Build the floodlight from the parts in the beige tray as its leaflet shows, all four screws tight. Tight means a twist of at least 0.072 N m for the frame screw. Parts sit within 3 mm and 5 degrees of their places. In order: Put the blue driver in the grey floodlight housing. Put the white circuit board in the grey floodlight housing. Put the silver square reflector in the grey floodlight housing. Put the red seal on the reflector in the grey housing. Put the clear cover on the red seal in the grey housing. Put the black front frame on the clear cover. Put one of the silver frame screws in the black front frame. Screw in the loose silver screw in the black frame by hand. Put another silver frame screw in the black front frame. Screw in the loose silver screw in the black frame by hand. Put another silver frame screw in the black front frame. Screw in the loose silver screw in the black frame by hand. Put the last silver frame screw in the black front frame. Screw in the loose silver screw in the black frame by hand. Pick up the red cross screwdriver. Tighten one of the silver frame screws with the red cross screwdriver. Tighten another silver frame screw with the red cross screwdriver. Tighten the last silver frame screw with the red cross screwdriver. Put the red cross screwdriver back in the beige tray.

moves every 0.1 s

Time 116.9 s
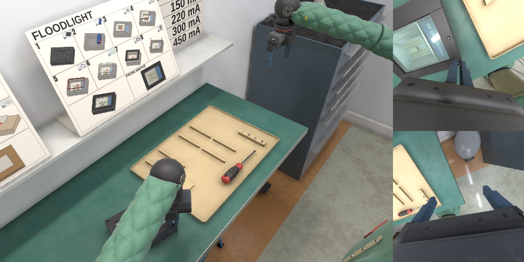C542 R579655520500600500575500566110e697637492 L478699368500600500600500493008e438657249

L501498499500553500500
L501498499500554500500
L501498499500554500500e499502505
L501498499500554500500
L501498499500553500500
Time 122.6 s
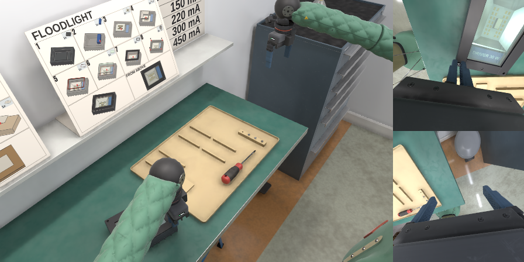C542 R579655520500600500575500566110e696637492 L478699368500600500452500588008e438654249

L500499499500552500500
L500499499501553500500
L500499499501554500500e500501505
L500499499500554501500
L500498500500554501500
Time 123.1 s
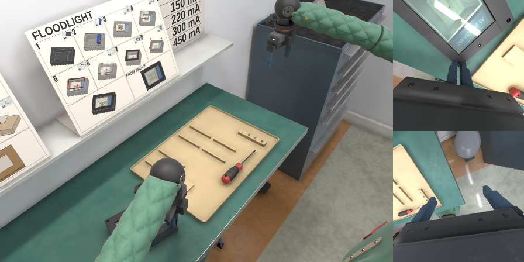C542 R579655520500600500575500566110e696638492 L478699368500600500550500587008e438655249

L500498500500553500500e498502504
L500498500500553500500
L500499499500554500500
L500498499500553500500e499502504
L501498499500554500500
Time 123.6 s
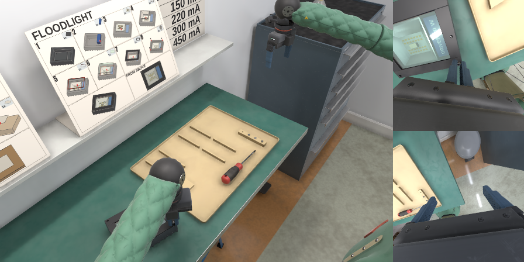C542 R579655520500600500575500566110e697637492 L478699368500600500600500503008e438656249

L501498499500553500500
L501498499500553500500e499500505
L501498499501554500500
L501498499500554500500
L501498499500554500500
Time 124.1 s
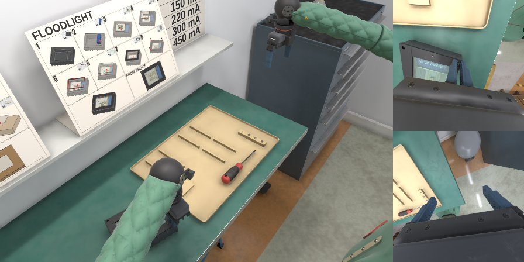C542 R579655520500600500575500566110e696637492 L478699368500600500556500417008e438657249

L501498499500553500500e499501505
L501498499500554500500
L501498499500553500500
L501498499500554500500e499501504
L501498499500553500500
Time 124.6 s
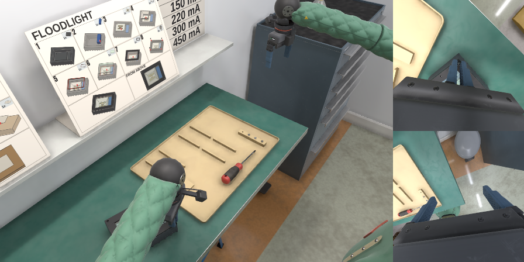C542 R579655520500600500575500566110e697637492 L478699368500600500458500409008e438658249

L501498499500553500500
L501498499500553500500
L501498499500554500500e499501503
L501498499500554500500
L501498499500553500500
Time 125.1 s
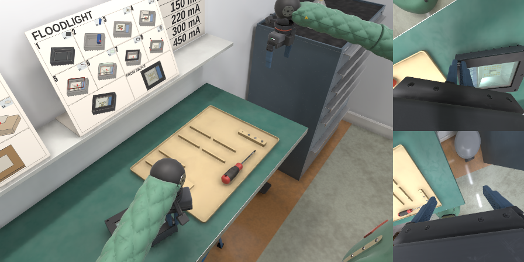C542 R579655520500600500575500566110e697637492 L478699368500600500401500490008e438659249

L501498499500543500500
L501498499500521500500
hold
hold
L501498499500500500514
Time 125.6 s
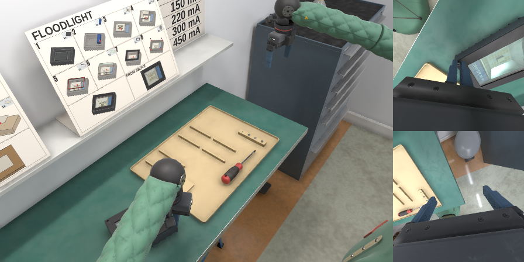C542 R579655520500600500575500566110e697637492 L478699368500600500402500518008e438660249

hold
hold
L500499499
L500499499
L501494500
L502489502500499500500
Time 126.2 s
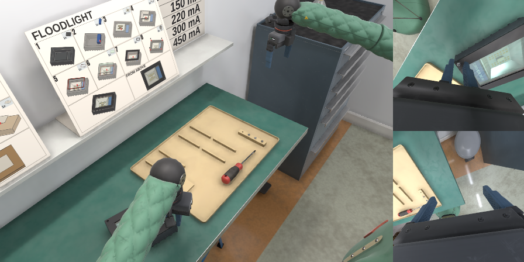C542 R579655520500600500575500566110e697637492 L478698368500600500402500518022e438659249

Re493501502 L508487510500491500500e495494520
L515486520500481500500e493492535
L523488533500472500500e490493548
L529492542500465500500e491494563
L533495547500462500500e493496569
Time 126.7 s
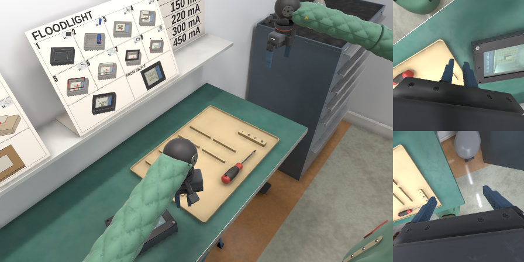C542 R579655520500600500575500566110e696637492 L487693382500600500402500479022e435655269

L536497550500459500500e496495572
L536498549500458500500e501495572
L535499548501458500500e505494568
L535499549501458500500e508493566
L535499550501458500500
